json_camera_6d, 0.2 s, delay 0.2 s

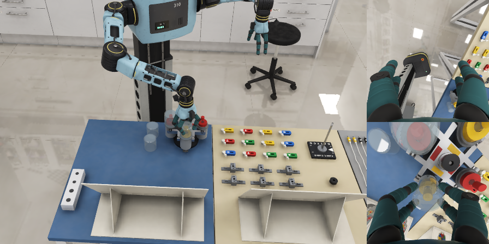R 12 24 1549, 0 73 68, 83 -38 41, 38, tips 19 -26 130, 19 28 131, -19 27 131, -19 -26 130. L 362 -381 1767, -2 73 68, 21 67 -71, 112, tips 19 66 131, 19 -66 131, -19 -66 131, -19 66 131. Base. Camera 1226, 2 -73 -68
{"right": {"position": [0.012, 0.024, 1.549], "rotation": [-0.560, -0.563, 0.608, 0.829, -0.384, 0.407], "gripper": 0.038, "thumb": [0.019, -0.026, 0.130], "index": [0.019, 0.028, 0.131], "middle": [-0.019, 0.027, 0.131], "ring": [-0.019, -0.026, 0.130]}, "left": {"position": [0.362, -0.381, 1.767], "rotation": [0.977, -0.129, 0.170, 0.213, 0.672, -0.710], "gripper": 0.112, "thumb": [0.019, 0.066, 0.131], "index": [0.019, -0.066, 0.131], "middle": [-0.019, -0.066, 0.131], "ring": [-0.019, 0.066, 0.131]}, "base": [0.000, 0.000, 0.000]}

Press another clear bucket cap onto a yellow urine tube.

{"right": {"position": [0.011, 0.030, 1.555], "rotation": [-0.560, -0.563, 0.608, 0.829, -0.384, 0.407], "gripper": 0.023, "thumb": [0.018, -0.005, 0.123], "index": [0.021, -0.006, 0.116], "middle": [-0.017, -0.008, 0.115], "ring": [-0.017, 0.006, 0.116]}, "left": {"position": [0.362, -0.381, 1.767], "rotation": [0.977, -0.130, 0.170, 0.213, 0.673, -0.709], "gripper": 0.112, "thumb": [0.019, 0.066, 0.131], "index": [0.019, -0.066, 0.131], "middle": [-0.019, -0.066, 0.131], "ring": [-0.019, 0.066, 0.131]}, "base": [0.000, 0.000, 0.000]}
